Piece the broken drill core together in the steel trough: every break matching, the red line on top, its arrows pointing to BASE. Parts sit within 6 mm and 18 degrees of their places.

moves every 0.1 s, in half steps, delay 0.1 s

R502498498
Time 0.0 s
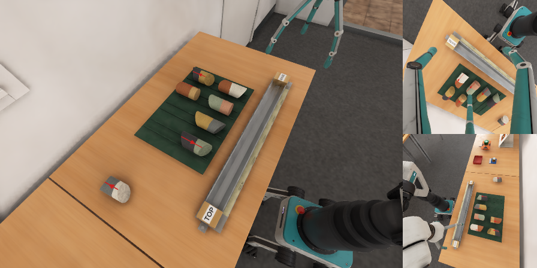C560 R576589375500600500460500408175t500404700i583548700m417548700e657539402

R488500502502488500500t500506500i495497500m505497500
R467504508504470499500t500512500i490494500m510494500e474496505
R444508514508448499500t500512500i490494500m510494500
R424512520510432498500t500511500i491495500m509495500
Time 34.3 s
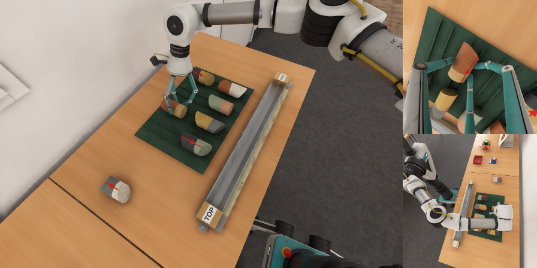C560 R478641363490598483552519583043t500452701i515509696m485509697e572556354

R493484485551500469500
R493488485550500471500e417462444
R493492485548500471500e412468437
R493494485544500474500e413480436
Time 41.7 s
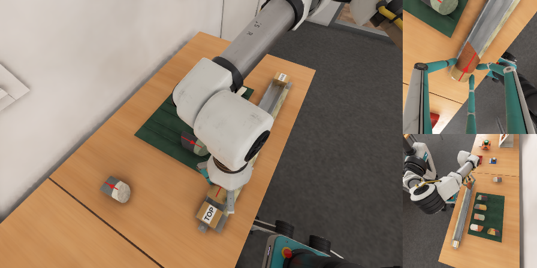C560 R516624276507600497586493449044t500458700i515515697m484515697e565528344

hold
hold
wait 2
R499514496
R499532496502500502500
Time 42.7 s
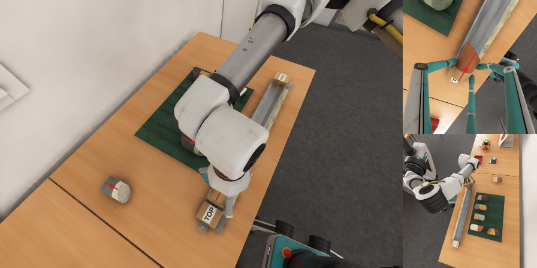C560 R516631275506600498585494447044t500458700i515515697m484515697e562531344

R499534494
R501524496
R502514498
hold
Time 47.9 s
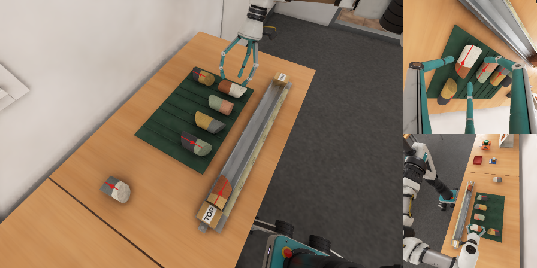C560 R534630385479591465452459422085t500448699i541524699m459524699e625555362

R490550475
hold
R498514490
hold
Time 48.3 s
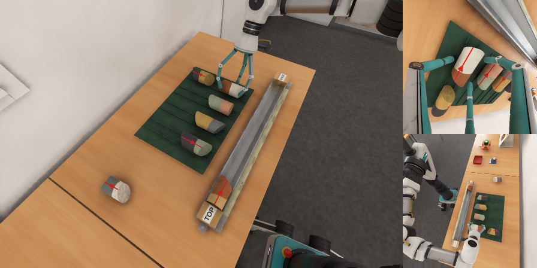C560 R532639382479591465452459422085t500448699i541524699m459524699e625557362

hold
hold
hold
Rt500514500i490494500m510494500
Rt500517501i486492502m514492502
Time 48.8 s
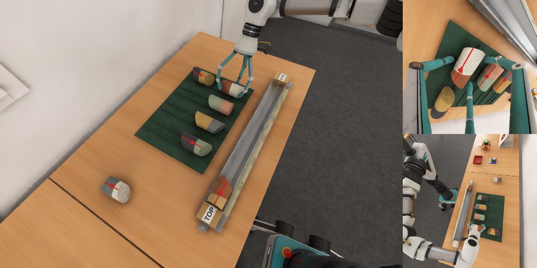C560 R532640381479591465452459422085t500448699i541524699m459524699e625557362

Rt500525497i481489499m519489499
Rt500527495i481489498m519489498
Rt500527495i480485495m519485495
Rt500525495i487485496m512485496
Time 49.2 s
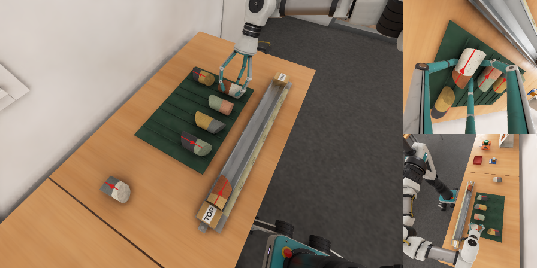C560 R532640382479591465452459422057t500461700i526520700m474520700e625557362

Ri495485497m505485497
Ri499486498m502486498
Ri502487499m499487499
Ri504487499m497487499
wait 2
R499492492515500491500
R498488488529500481500
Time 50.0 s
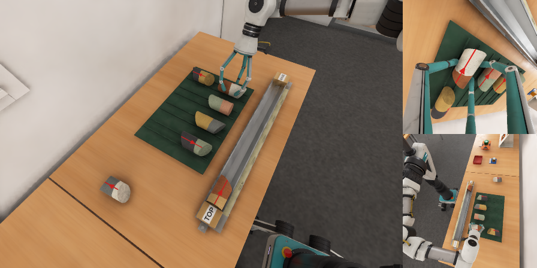C560 R532640382479591465452459422054t500462700i524519700m476519700e625557362

R496488487542500474500
R493490485546500472500
R494496487546500472500
R494500487544500474500
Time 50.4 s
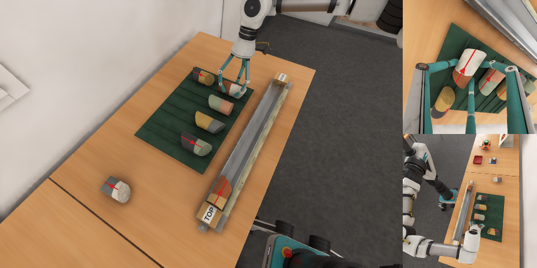C560 R532640381489598481449478417054t500462700i524520700m475520700e623554362

R494500491533500482500
hold
hold
hold
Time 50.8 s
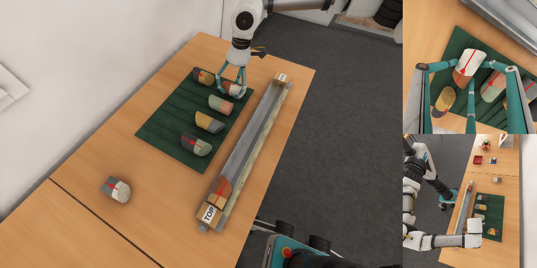C560 R532641381500600500447500415054t500462700i524520700m476520700e618551362

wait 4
R502494498
hold
hold
Rt500479500i518511500m483510500
Rt500476500i520511500m480511500
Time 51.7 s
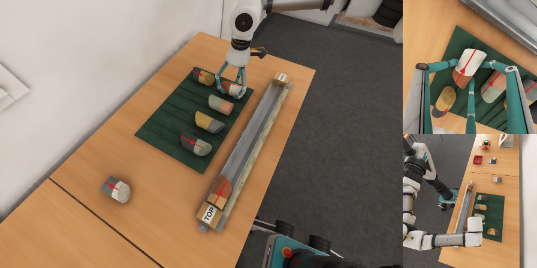C560 R532641381500600501448501415054t500462700i524520700m476520700e618551362

Rt500474500i520512500m479513500
Rt500491499i509504499m491505499
Rt500506499i499497499m501496499
Rt500511500i495493500m505493500
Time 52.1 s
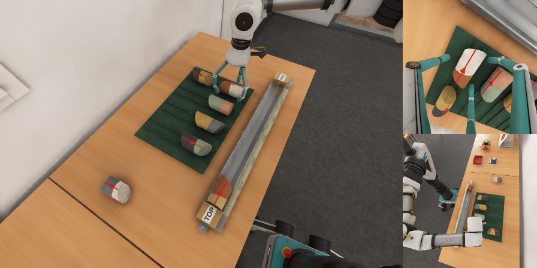C560 R532640381500600501447501415104t500437700i546531700m454532700e618551362

Ri495494500m505494500
Rm503496500
Rt500502500
Rt500501500
